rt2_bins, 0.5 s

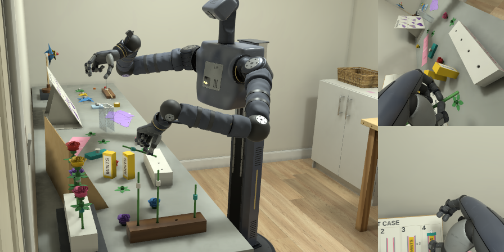R 595 -139 386, 49 47 -73, 83 -50 23, 47, tips 15 16 124, 24 78 125, 6 78 125, -10 40 67, -21 39 60. L 572 197 144, 33 -6 -94, 19 98 0, 0, tips 18 -37 106, 19 -52 108, 7 -45 64, -11 -42 57, -22 -41 52. Base. Camera 1362 1549 732, -56 -77 -29, -81 58 2

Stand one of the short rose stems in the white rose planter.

0 126 179 113 90 138 187 129 128 128 128 128 128 128 128 128 128 128 128 128 128 128 128 117 115 133 114 58 130 255 128 128 128 128 128 128 128 128 128 128 128 128 128 128 128 128 128 128
